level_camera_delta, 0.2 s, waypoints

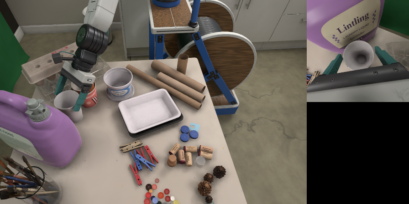R -293 556 458, -45 73 -52, -76 0 65, 99. Camera 666, 1 78 63, 100 -1 0

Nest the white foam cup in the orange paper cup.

R500500501500500500497
